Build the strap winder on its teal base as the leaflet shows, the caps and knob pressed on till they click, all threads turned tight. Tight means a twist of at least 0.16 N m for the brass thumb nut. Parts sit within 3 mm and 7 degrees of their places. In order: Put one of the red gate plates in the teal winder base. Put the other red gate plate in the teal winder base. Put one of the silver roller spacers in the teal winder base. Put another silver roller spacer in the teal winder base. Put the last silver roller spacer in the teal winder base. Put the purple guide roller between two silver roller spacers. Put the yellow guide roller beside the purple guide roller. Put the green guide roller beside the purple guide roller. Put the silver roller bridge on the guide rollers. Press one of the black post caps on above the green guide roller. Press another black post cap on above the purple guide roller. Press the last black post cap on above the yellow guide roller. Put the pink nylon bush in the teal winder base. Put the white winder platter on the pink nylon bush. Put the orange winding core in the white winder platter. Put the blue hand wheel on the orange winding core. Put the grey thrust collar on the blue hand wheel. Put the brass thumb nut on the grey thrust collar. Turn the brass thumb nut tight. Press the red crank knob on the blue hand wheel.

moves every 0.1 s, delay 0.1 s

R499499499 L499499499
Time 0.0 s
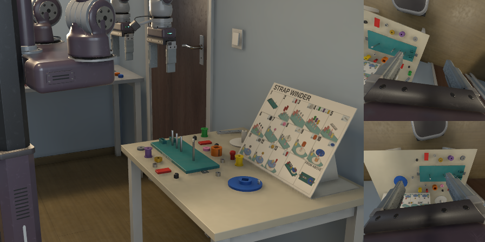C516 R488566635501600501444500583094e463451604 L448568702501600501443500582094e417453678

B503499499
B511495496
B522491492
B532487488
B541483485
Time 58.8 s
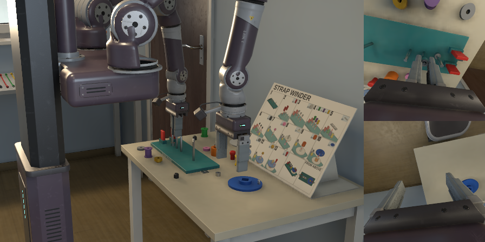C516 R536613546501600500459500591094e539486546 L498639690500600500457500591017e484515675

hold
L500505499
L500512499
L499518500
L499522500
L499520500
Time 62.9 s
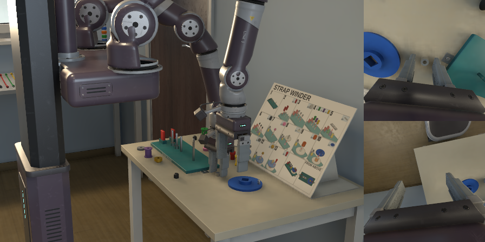C516 R536613546501600500459500591094e539486546 L534655630500600500436500577019e508533628

hold
hold
L499499501
L499493501
L499483501
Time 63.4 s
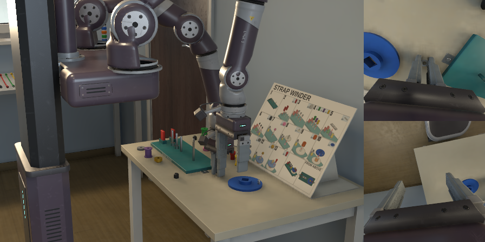C516 R536613546501600500459500591094e539486546 L534655630500600500436500577017e508533628

L497469503
L493458508
L486454520
L478457534
L472467544
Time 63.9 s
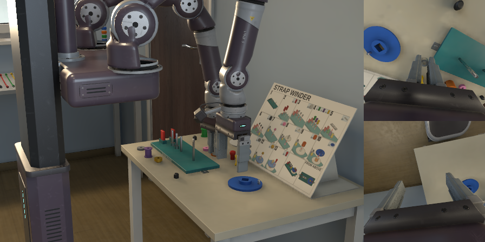C516 R536613545501600500459500591094e539486546 L530635636501600500436501577017e507515631

L469477550
L467483553
L466487553
L466491553
L466497552
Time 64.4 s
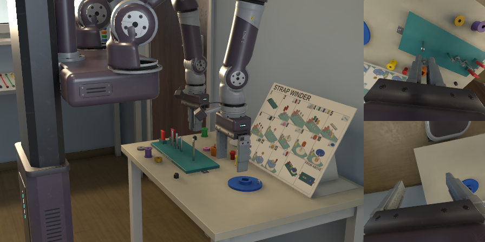C516 R536613546501600500459500591094e539486546 L513624664501600499436501577017e496501652

L472511543
L479524531
L488525517
L496518507
L499509501501499500500
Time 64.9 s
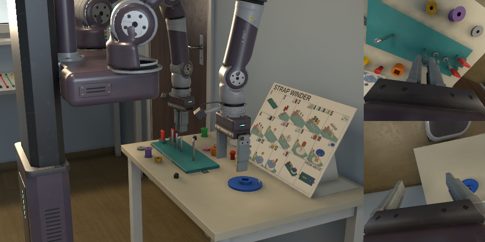C516 R536613546501600500459500591094e539486546 L502633681500600500436500577017e488508668

hold
hold
L499500500
hold
L499501500
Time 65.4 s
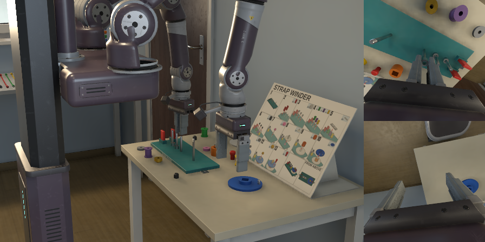C516 R536613546501600500459500591094e539486546 L502635681500600500436500577017e488510668

L499502500
L499502500
L499502500
L500503499
L500504499
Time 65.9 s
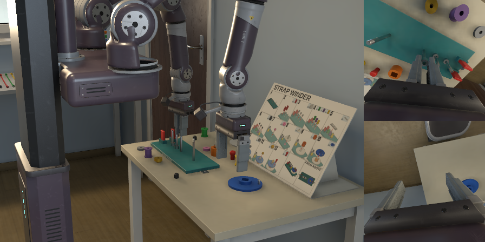C516 R536613546501600500459500591094e539486546 L502636681500600500436500577017e488511669

L499504499
L499505500
L499505500
L499504500
hold
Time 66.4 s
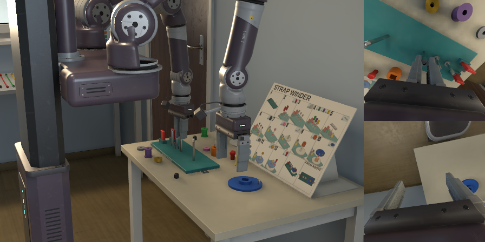C516 R536613546501600500459500591094e539486546 L502639681500600500436500577017e489514669

hold
hold
L500505500
L500511500
L499518500
L499523500
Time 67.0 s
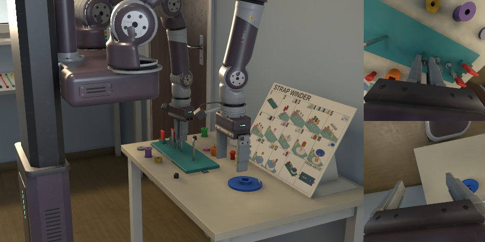C516 R536613546501600500459500591094e539486546 L502642681500600500436500576017e489517669

L500520500
L500514500
L499508500
L499503500500500499510
hold
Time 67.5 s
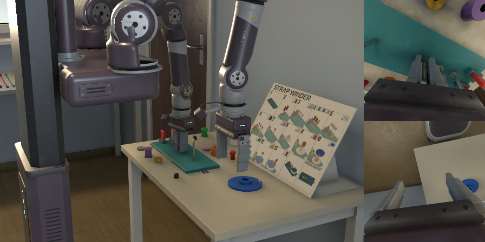C516 R536613546501600500459500591094e539486546 L502652681500600500436500577017e489527669

L499500500
hold
L500498499
L500492499
L499485499
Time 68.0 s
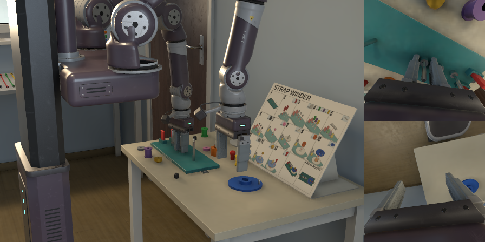C516 R536613546501600500459500591094e539486546 L503652681501600500436500577027e489527669

L499475500
L497466500
L485466497500497500500
L470474494500493501527
L457491493500489501500e480489507
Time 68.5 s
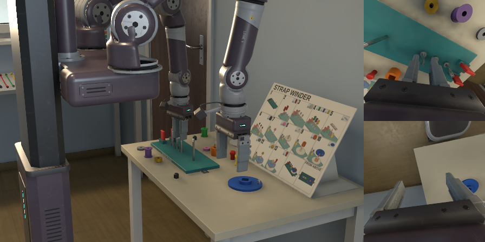C516 R536613546501600500459500591094e539486546 L498637681501600501433500574027e486510670

L450508492499487500500e475505512
L453514492499488500500e476512513
L462513493500491500500e479512510
L473509495500494501500e485510507
L483505496500497501500e491506505
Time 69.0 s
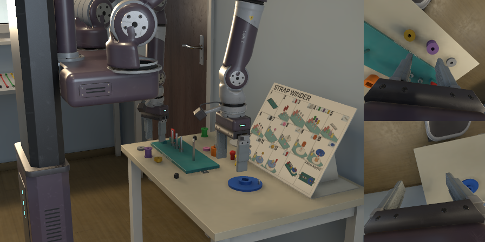C516 R536613546501600500459500591094e539486546 L477640677501600500420501560054e475513675

L491502497e496503502
Le499501500
hold
hold
L499506499
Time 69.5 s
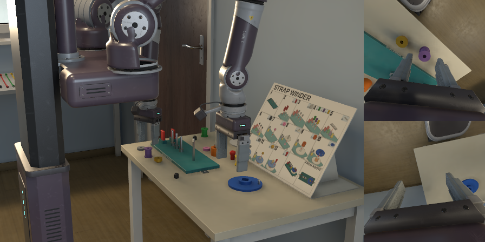C516 R536613546501600500459500591094e539486546 L472642676500600500419500558054e473515677

L498514499
L499519500
L499520500
L499515499
L500509499500499499460
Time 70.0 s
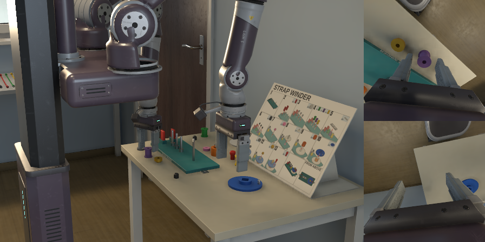C516 R536613546501600500459500591094e539486546 L472650676500600500419500558054e473523677

L500504500500500499460
L499500499500500500460
L500499500501500500490
L500498500501500500490
L500491500500500500490
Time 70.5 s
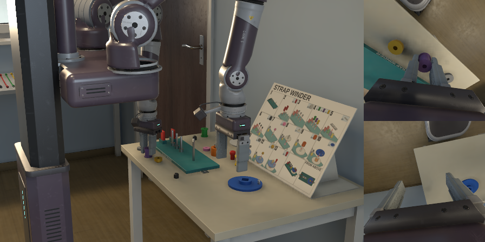C516 R536613546501600500459500591094e539486546 L472653676500600500419500558028e473526677

L502483501500498500500
L511474505500495500500
L522467511500493500500
L533464518500490500500
L541464523500487500500
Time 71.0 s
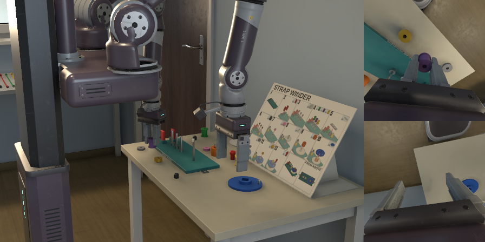C516 R536613546501600500459500591094e539486546 L477642679500600501415500553028e475515676

L543471523500488500500
L539480520500490500500
L525494513500494499500
L512506506500497499500
L504507502
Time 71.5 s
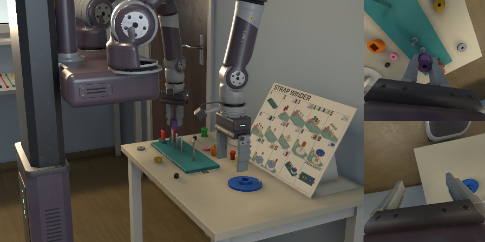C516 R536613546501600500459500591094e539486546 L497630690500600501406500535028e482506673

hold
hold
hold
hold
hold
L499501500
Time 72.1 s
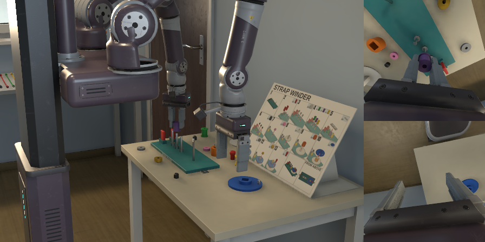C516 R536613546501600500459500591094e539486546 L498631690501600501406500534028e483508673

L499503500499500500500
L499504499
L499504500
L499504500
L499504499
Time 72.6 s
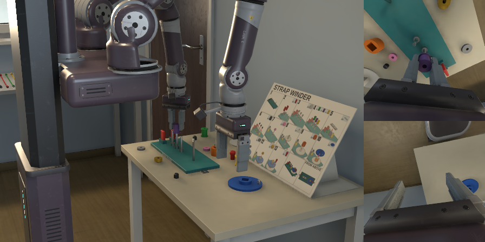C516 R536613546501600500459500591094e539486546 L498634690501600500406501534028e483511674

L499504499
L500504500
L500504500
L499504499
L499502499
